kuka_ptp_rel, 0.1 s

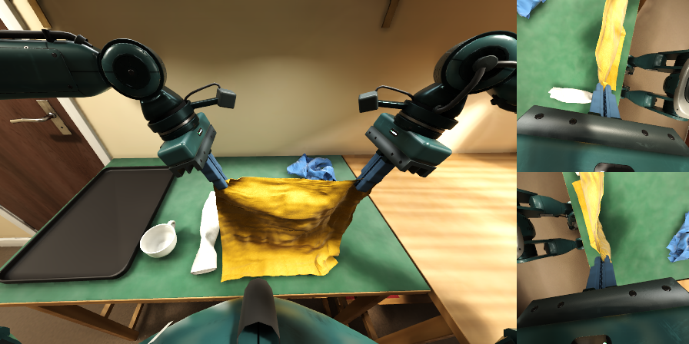R joints 121 64 -102 120 -60 84 -34, 365 -204 1071, -1 29 -96, 100 0 -1, 2. L joints 124 44 -106 118 123 -65 158, 370 74 1072, 1 -38 -93, -100 0 -1, 2. Torso joints 373. Base. Head 0 40. Camera 114 0 1311, 77 0 -64, 0 -100 0

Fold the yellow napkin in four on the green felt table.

R: PTP_REL {A1 -1.43, A2 -1.39, A3 -0.57, A4 -1.92, A5 -1.04, A6 -0.66, A7 -1.17}
R: GRIP(0.2)
L: PTP_REL {A1 -1.16, A2 -0.98, A3 -0.62, A4 -1.82, A5 -0.86, A6 -0.11, A7 -1.11}
L: GRIP(0.5)
